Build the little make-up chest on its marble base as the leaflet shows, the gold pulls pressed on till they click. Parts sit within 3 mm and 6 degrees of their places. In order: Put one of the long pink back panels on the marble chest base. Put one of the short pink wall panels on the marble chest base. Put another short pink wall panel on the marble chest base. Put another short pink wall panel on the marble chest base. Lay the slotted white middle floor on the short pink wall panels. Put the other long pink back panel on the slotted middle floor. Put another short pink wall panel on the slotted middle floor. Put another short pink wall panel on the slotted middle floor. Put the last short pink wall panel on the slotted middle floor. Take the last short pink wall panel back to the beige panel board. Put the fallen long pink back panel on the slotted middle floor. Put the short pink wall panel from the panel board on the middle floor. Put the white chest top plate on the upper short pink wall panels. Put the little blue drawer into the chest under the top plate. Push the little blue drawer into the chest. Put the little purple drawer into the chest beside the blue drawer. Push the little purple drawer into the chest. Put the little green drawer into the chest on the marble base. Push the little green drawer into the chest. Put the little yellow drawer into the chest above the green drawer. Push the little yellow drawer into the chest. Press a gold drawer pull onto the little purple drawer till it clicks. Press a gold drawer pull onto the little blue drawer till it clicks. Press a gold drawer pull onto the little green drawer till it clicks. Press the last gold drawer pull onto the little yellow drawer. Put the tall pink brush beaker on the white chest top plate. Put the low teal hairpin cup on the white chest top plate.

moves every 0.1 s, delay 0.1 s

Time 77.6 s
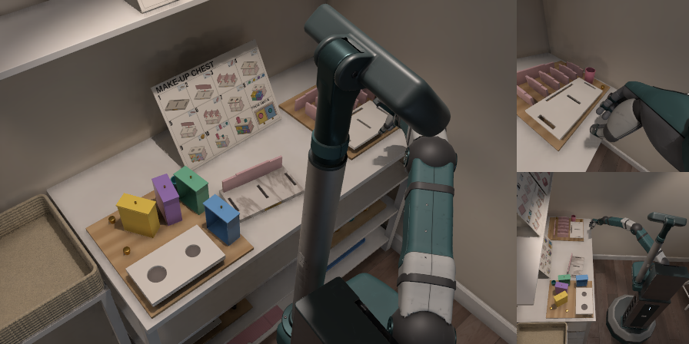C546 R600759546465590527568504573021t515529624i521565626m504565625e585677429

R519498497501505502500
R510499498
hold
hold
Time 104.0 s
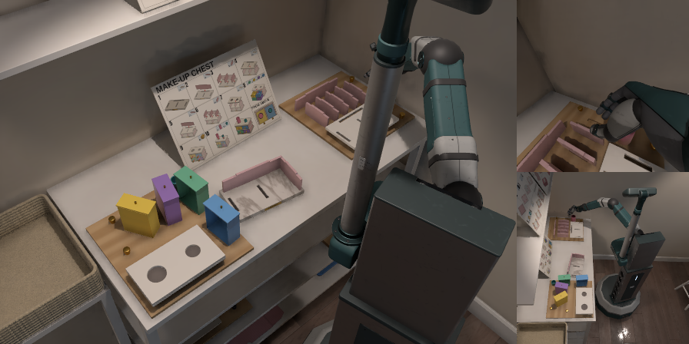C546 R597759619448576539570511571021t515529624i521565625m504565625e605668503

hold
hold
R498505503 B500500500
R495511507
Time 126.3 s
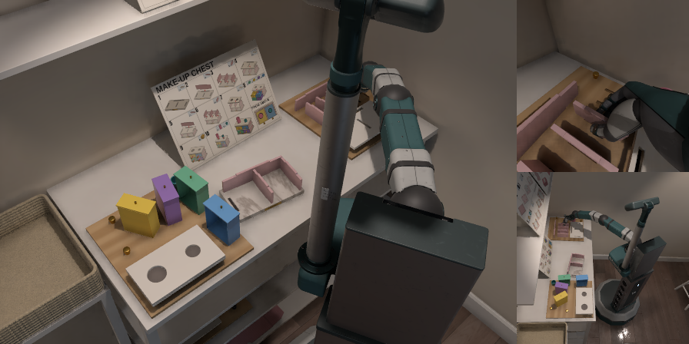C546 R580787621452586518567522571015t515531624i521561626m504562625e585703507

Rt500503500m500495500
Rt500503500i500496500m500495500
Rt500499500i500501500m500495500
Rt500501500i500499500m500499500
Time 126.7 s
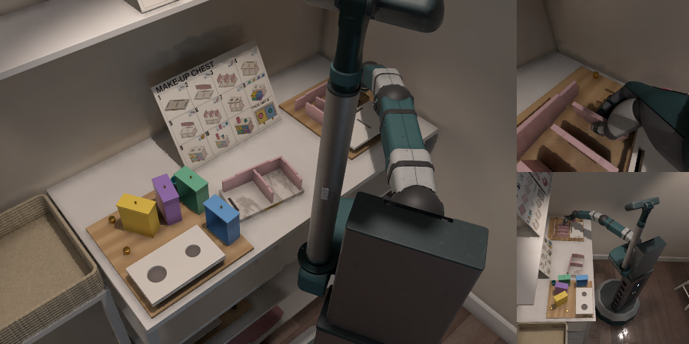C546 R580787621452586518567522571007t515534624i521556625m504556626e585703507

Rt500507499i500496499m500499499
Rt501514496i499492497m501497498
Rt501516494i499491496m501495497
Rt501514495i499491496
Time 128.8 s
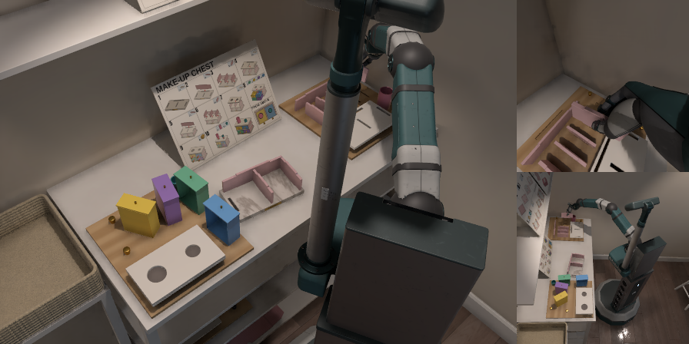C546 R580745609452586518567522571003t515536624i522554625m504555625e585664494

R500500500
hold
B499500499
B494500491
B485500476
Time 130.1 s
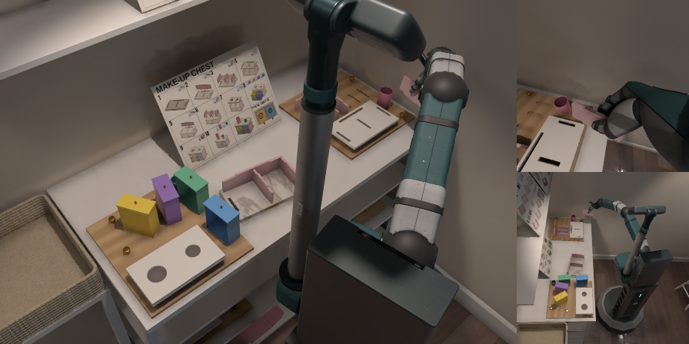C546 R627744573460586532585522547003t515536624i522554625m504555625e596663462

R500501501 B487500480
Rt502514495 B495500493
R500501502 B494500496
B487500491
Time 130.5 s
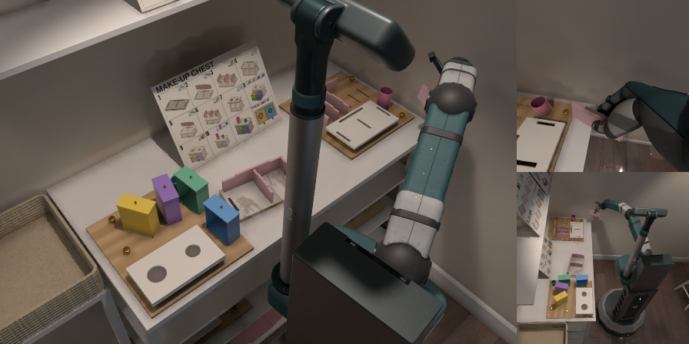C546 R635744563462586534588522542003t516536624i522554625m504555625e597663455

B478501486
B470501482
B464501480
R499499499 B458501476
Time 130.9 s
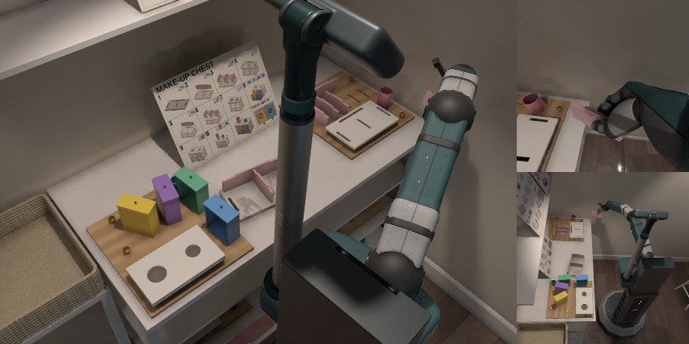C546 R637744554464586536590522538003t516536624i522554625m504555625e594663447

B452501471
B446502468
R500499499 B441502465
B438502463
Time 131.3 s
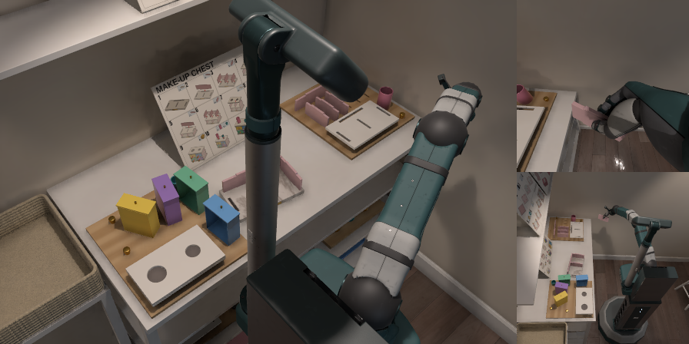C546 R637744532467586539593522530003t516536624i522554625m504555625e585663429

R500499499 B435502461
B432503459
B431503458
B430503459
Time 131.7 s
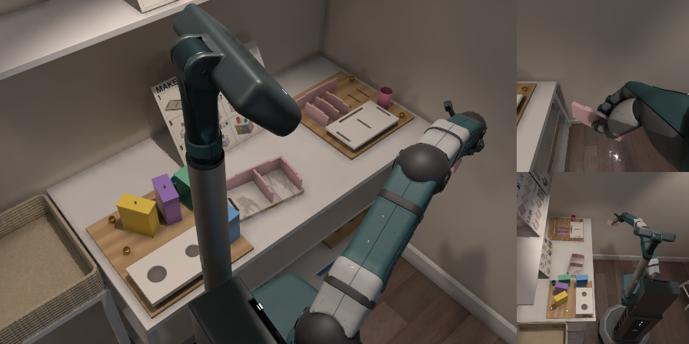C546 R634744501472586542596522518003t516536624i522554625m504555625e570663405

B430503459
B430503459
B433503460
B435503461
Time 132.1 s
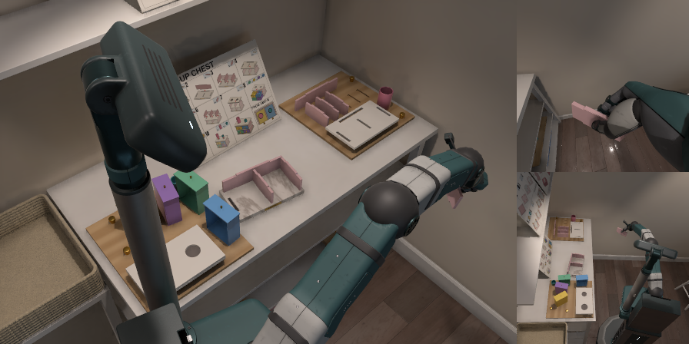C546 R626744469478586546597522505003t516536624i522554625m504555625e550663382

B438502464
B443502467
B447502468
B452502471
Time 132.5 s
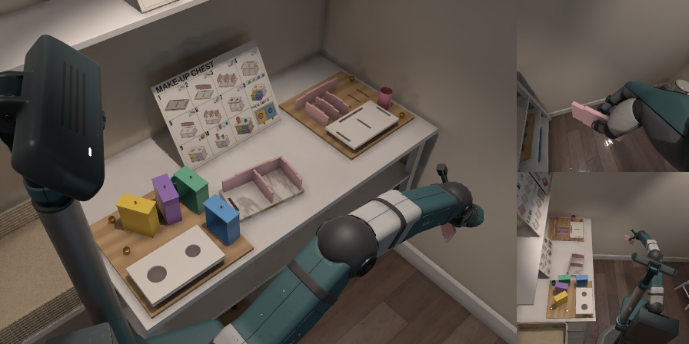C546 R616744442483586548597522494003t516536624i522554625m504555625e531663365

R500500501 B458501476
B465501481
B472501484
R501500500t502513496i498489496 B480501488
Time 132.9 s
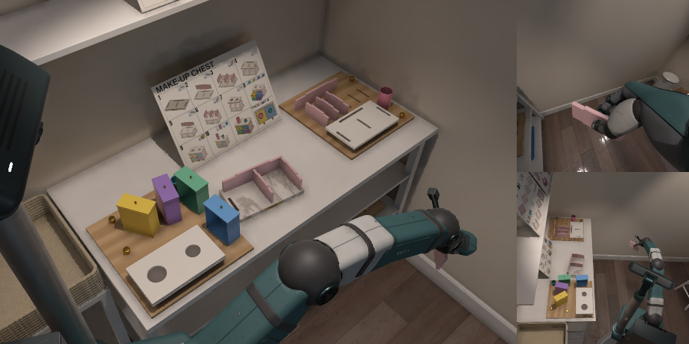C546 R607744424487586549597522486003t516536624i522554625m504555625e516663354

B487501493
B493500497
B495500505
B491500518
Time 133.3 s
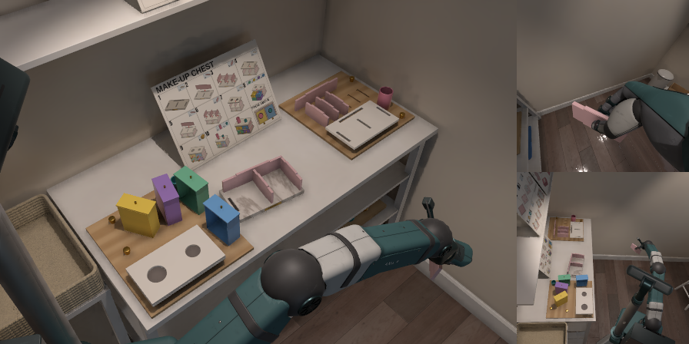C546 R603744419488586550596522484003t516536624i521554625m504554625e510663351

B483500534
R497498501 B475499550
R497499501 B470499563
B467498571
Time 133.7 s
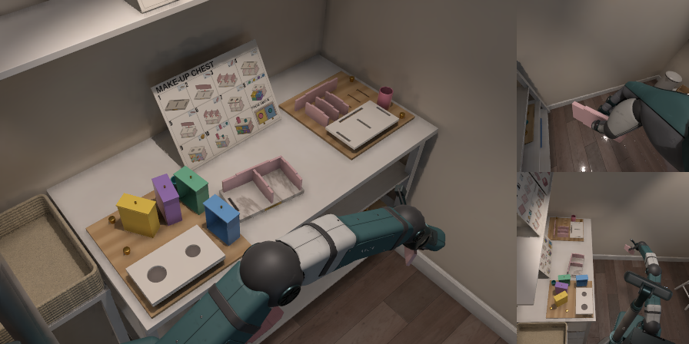C546 R586744432484586548597522493003t516536624i521554625m504554625e500663355

R500500499 B465498574
B466498571
B469498565
B474498555
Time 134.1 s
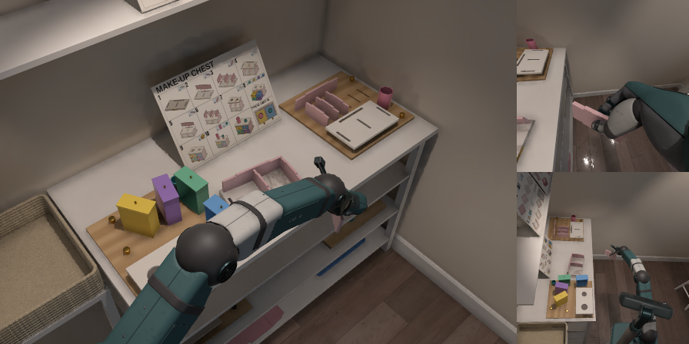C546 R544744456474586544597522513003t516536624i521554625m504554625e475663363

R501500500 B481499541
B489499524
R503500500
R502500499
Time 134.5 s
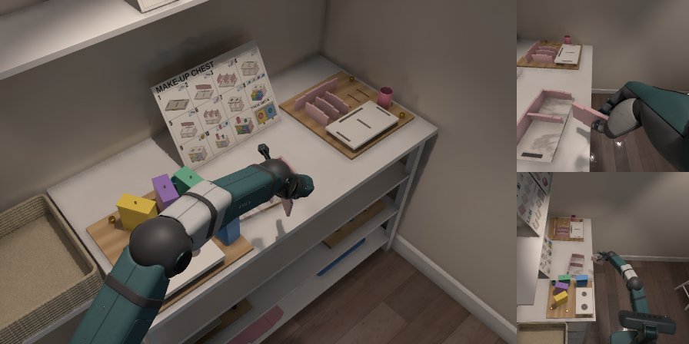C546 R515744466469586540594522525003t516536624i521554625m504554625e459663366

hold
hold
hold
hold
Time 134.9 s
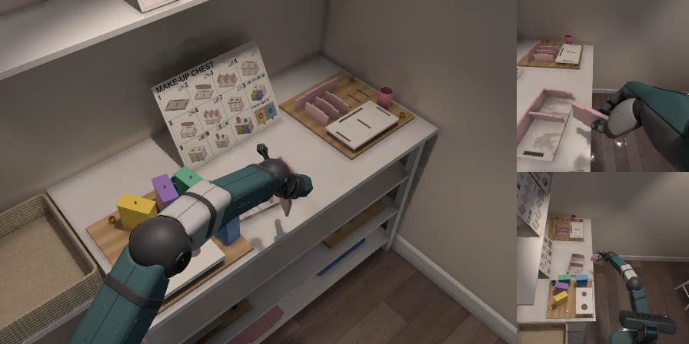C546 R516744466469586540594522525003t516536624i521554625m504554625e459663366

R495504505500498499500t501514496i499489495 B500500500
R489510511501496498500
R479520520501493497500
R468529528502490496500
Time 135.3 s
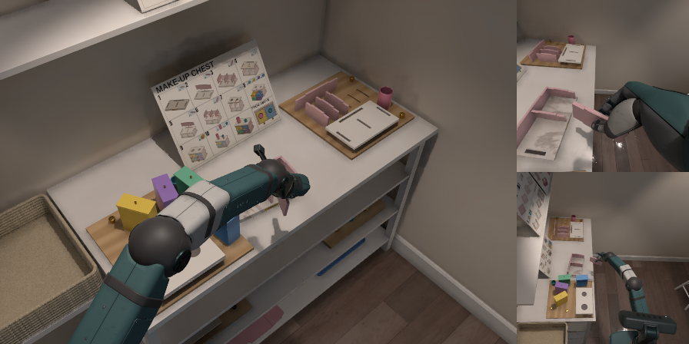C546 R514746468469586540594521528003t516536624i520554625m504554625e458664367

R459535535503488495500
R454538537503487495500
R453539535503487495500
R456537531503488495500
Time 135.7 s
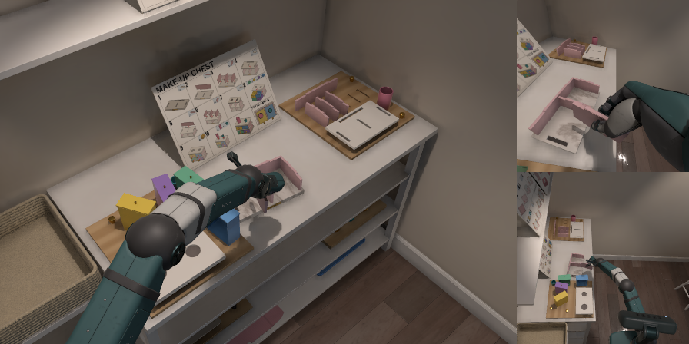C546 R497761482468587537589513545003t516536624i520554625m504554625e454675376

R467533524503492497500
R479528517502495498500
R489520510
R494513505
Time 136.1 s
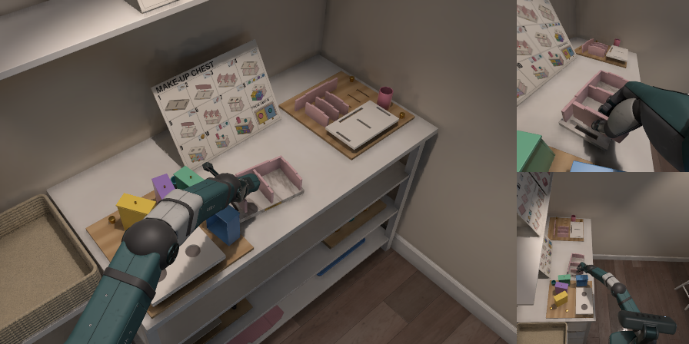C546 R483776493468588535582507556003t516536624i520554625m504554625e449687383

hold
R499501500
R500500500
R500500500500500500500t500514495m500495498
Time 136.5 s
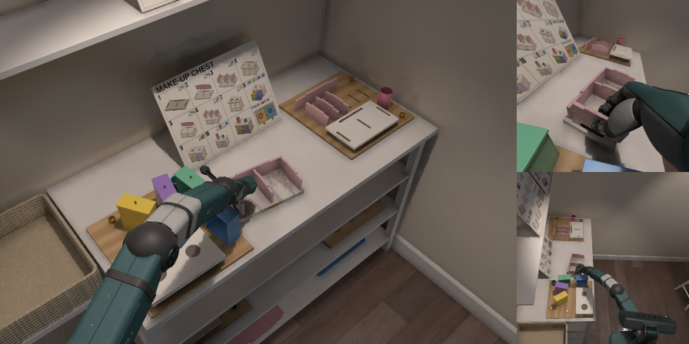C546 R481779495468588536582507557003t516536624i520554625m504554625e448691384

R500501500
R499505502500499500500
R498509505
R498509504499499500500
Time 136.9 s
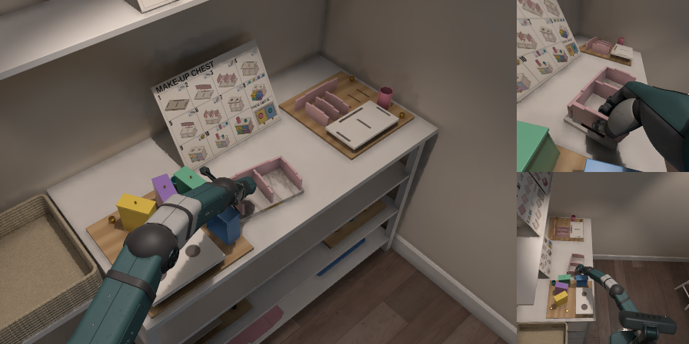C546 R481781495468588535582507558003t515536624i520554625m503555625e448692385

R499507502
R500506501
R500505500
hold
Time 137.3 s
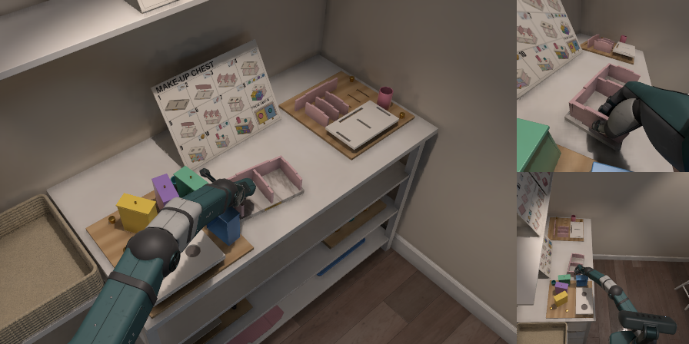C546 R480784496468588534581507558003t515536624i520554625m503554625e448697386

R500501499
hold
R500501500
Rt500510497i500492497m501496498
Rt500504499i500497499m500499499
Rt500499500i500501500m500501500
Rt500497500i500503500m500503500
R500501500t500495500i500505500m500505500
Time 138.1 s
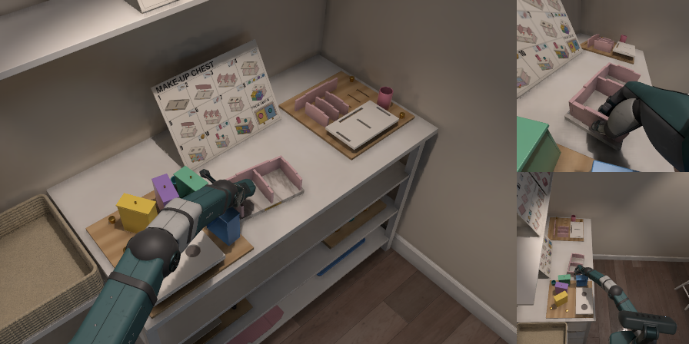C546 R480785496468588534581507558005t515535624i520555625m504555625e448697386

Rt500489500i500513500m500513500
Rt500493500i500511500m500511500
Ri501507500m500507500
hold
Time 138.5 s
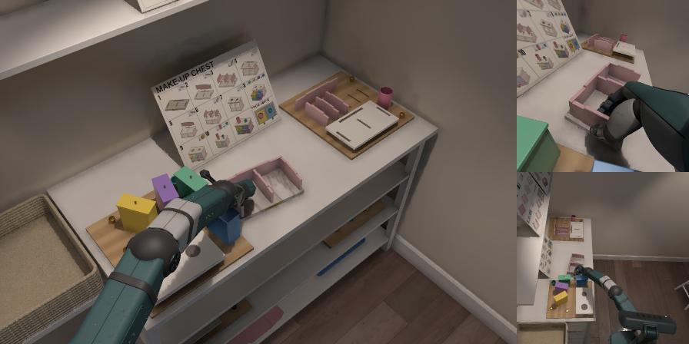C546 R480785496468588534581507558025t515526624i520566625m504566625e448697386

hold
hold
hold
R500492500t500494500i500506500m500506500
R500482500t500490500i500510500m500510500
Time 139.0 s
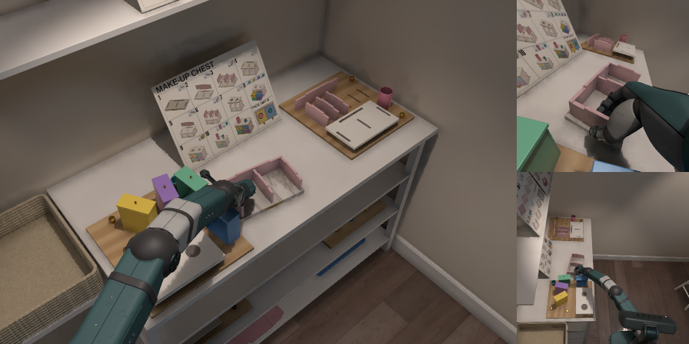C546 R480785496468588534581507558027t515525624i521568625m504568625e448697386

R500469500i500509500
R500458500
R499452500
R496450500500500501500
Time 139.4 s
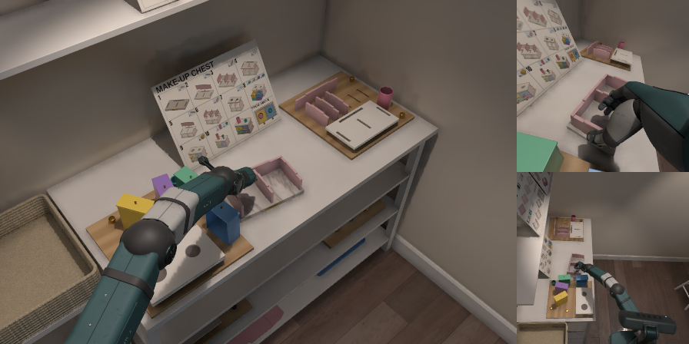C546 R480769496468588534581507558046t515516624i521577625m504577625e448688384

R484459500500500502500
R469470500501501504500
R449481500501501507500
R432489498501502510500
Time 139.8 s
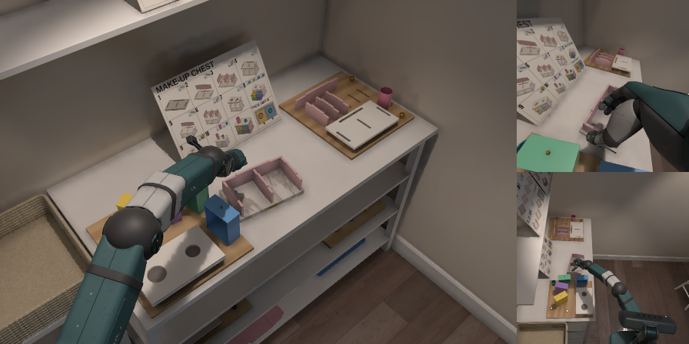C546 R470753496464586536581510557047t515516624i521578625m504578625e444675381

R423492494501502511500
R420493491501502512500
R419493487501502512500
R421492483500502512500
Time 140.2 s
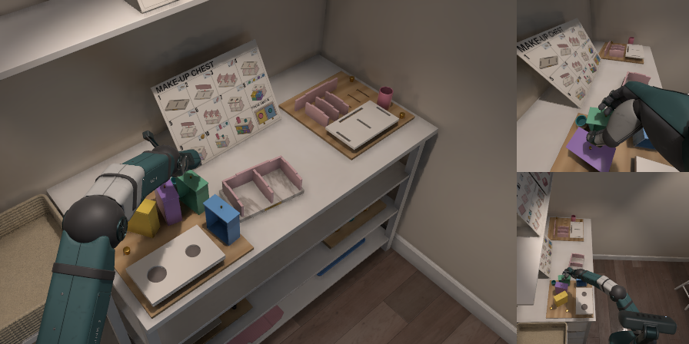C546 R437749493451578539580523555047t515516624i521578625m504578625e431664378

R422492479499502512500
R424493476499502512500
R425493472498502512500
R428493470498502512500
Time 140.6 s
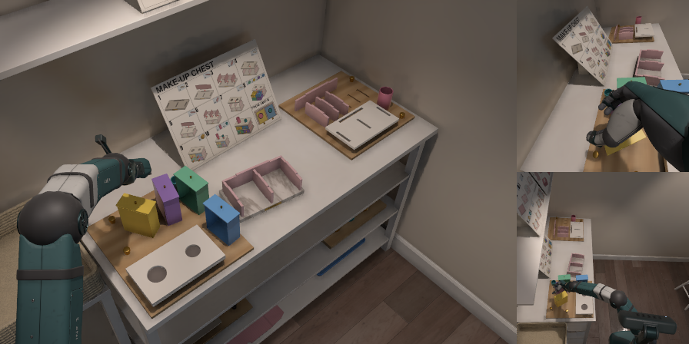C546 R403746483439568541577537552047t515516624i521578625m504578625e418654371

R433493468497502511500
R439493467497501510500
R449494470497501508500
R460496476497501507500
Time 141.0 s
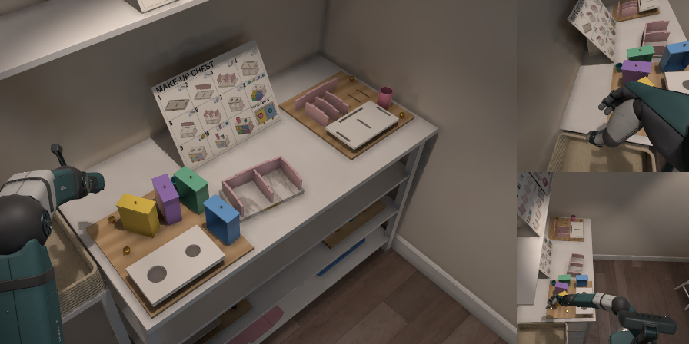C546 R376742469430559540571551548047t515516624i521578625m504578625e408647363

R473497483498501505500
R483498490
R491499495
hold
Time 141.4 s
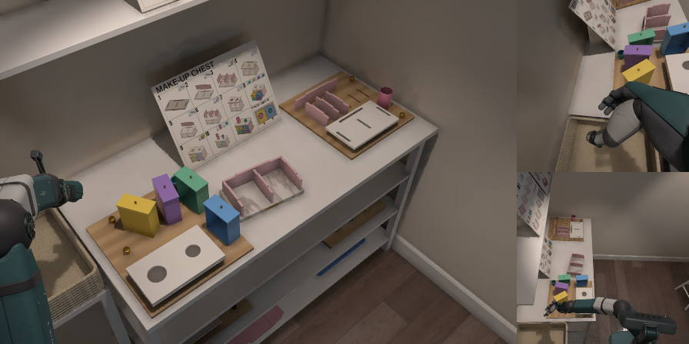C546 R366741463427556540568557546047t515516624i521578625m504578625e404644359

R499500499500500500500
hold
B501500499
B506500490
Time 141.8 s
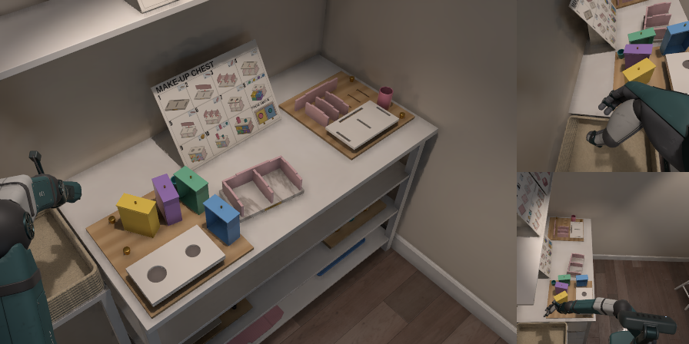C546 R366741463427555540568557546047t515516624i521578625m504578625e404644359

B516500474
B527499457
R503500502 B535498445
R502500501 B539498439
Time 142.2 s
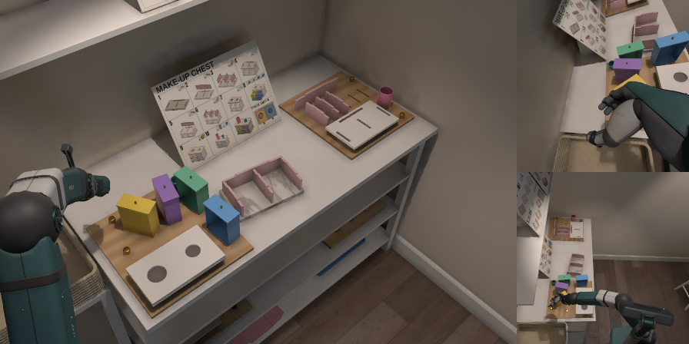C546 R389741471431556547572557539047t515516624i521578625m504578625e414644362

B538498440
B535498444
B528499456
B518499473
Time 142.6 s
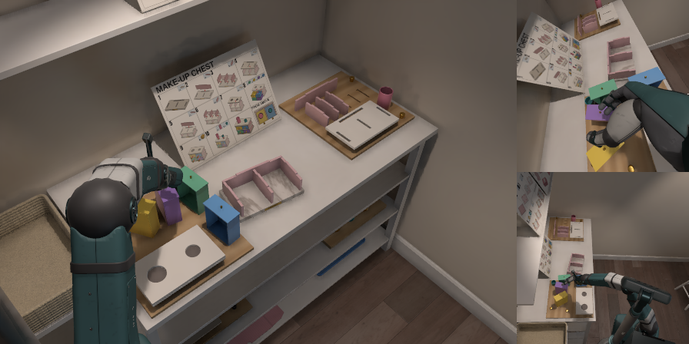C546 R434741480440556558578557526047t515516624i521578625m504578625e440644369

R498499499 B507500489
R496499499 B504500499
B507500502
B512500502
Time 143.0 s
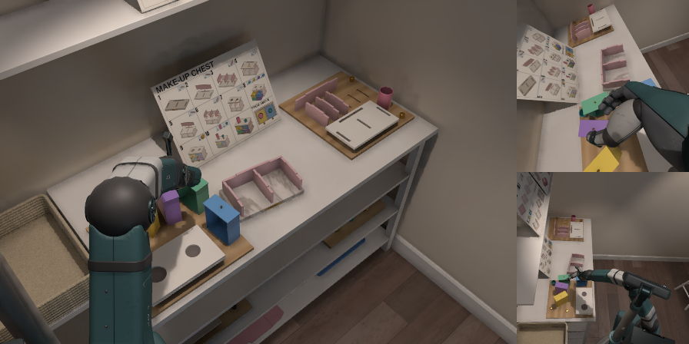C546 R442741481442556560579557524047t515516624i521578625m504578625e447644370

B517500502
B522500503
B527500504
B531500504
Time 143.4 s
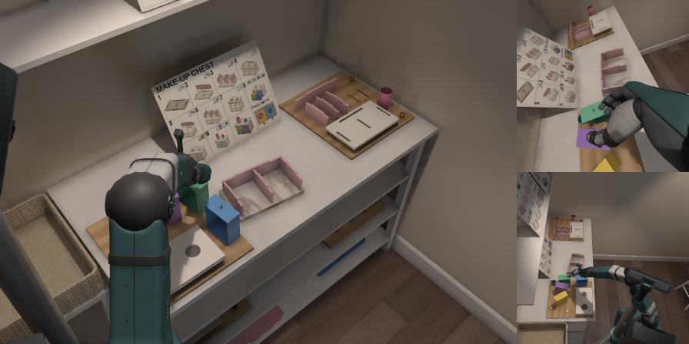C546 R449741484442556559579557524047t515516624i521578625m504578625e454644372

R501500500 B536500504
B540500505
B544500505
B548500506
